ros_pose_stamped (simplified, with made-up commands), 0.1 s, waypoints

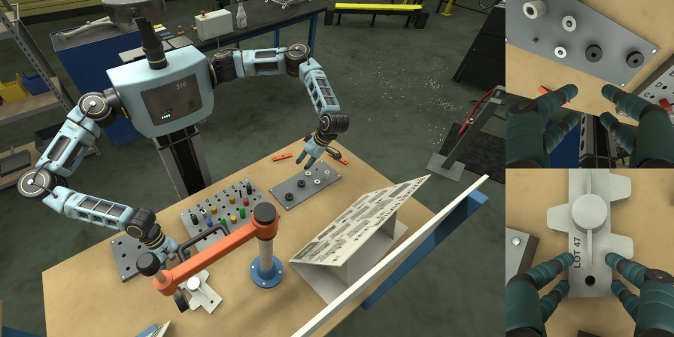R 517 -238 24, 41 13 -90, 29 -96 0, 33, tips 19 -25 131, 19 25 131, -19 33 132, -19 -32 132. L 463 331 150, -31 -15 -94, 42 -91 0, 25, tips 19 20 131, 19 -21 131, -19 -20 131, -19 20 131. Base. Camera 939 -170 862, -58 33 -74, 54 84 -5
right_pose: {position: {x: 0.5171, y: -0.2384, z: 0.0241}, orientation: {x: -0.965, y: -0.144, z: -0.217, w: 0.033}}
right_gripper: {position: 0.0334}
right_thumb: {thumb_x: 0.0189, thumb_y: -0.0249, thumb_z: 0.1310}
right_index: {index_x: 0.0186, index_y: 0.0247, index_z: 0.1310}
right_middle: {middle_x: -0.0186, middle_y: 0.0326, middle_z: 0.1323}
right_ring: {ring_x: -0.0186, ring_y: -0.0316, ring_z: 0.1323}
left_pose: {position: {x: 0.4633, y: 0.3306, z: 0.1497}, orientation: {x: 0.961, y: 0.214, z: -0.171, w: 0.040}}
left_gripper: {position: 0.0253}
left_thumb: {thumb_x: 0.0186, thumb_y: 0.0204, thumb_z: 0.1307}
left_index: {index_x: 0.0186, index_y: -0.0210, index_z: 0.1309}
left_middle: {middle_x: -0.0186, middle_y: -0.0204, middle_z: 0.1308}
left_ring: {ring_x: -0.0186, ring_y: 0.0202, ring_z: 0.1307}
base: {forward: 0.0000, left: 0.0000, turn_left: 0.000}

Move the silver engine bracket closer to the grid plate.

right_pose: {position: {x: 0.5163, y: -0.2387, z: 0.0222}, orientation: {x: -0.967, y: -0.138, z: -0.214, w: 0.030}}
right_gripper: {position: 0.0339}
right_thumb: {thumb_x: 0.0189, thumb_y: -0.0251, thumb_z: 0.1310}
right_index: {index_x: 0.0186, index_y: 0.0255, index_z: 0.1308}
right_middle: {middle_x: -0.0186, middle_y: 0.0015, middle_z: 0.1222}
right_ring: {ring_x: -0.0186, ring_y: -0.0006, ring_z: 0.1223}
left_pose: {position: {x: 0.4845, y: 0.4212, z: 0.1392}, orientation: {x: 0.962, y: 0.216, z: -0.164, w: 0.023}}
left_gripper: {position: 0.0263}
left_thumb: {thumb_x: 0.0186, thumb_y: 0.0214, thumb_z: 0.1307}
left_index: {index_x: 0.0186, index_y: -0.0223, index_z: 0.1310}
left_middle: {middle_x: -0.0186, middle_y: -0.0197, middle_z: 0.1309}
left_ring: {ring_x: -0.0186, ring_y: 0.0194, ring_z: 0.1304}
base: {forward: 0.0007, left: -0.0006, turn_left: 0.001}
